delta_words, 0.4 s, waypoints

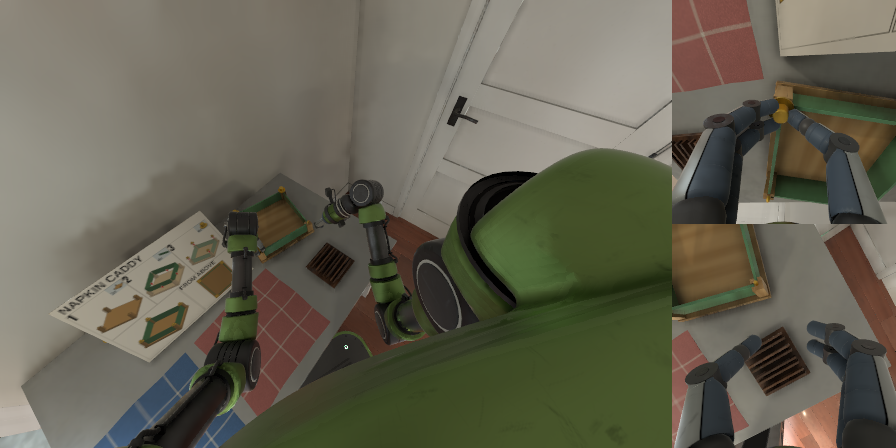R -21 674 444, -19 92 33, 89 2 46, 50, tips 0 -34 146, 12 33 147, -12 33 147. L -297 758 384, 4 100 -5, -63 6 77, 7, tips 0 11 145, 12 -14 145, -12 -11 146. Base. Camera 1656, 0 84 54, 100 0 0

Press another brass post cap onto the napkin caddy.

R right 0 tipaway 0 open 1t500500500i500500500m500500500 L left 1 down 3 near 1 tipaway 0 close 7t500489495i500511496m500508497 B500499500
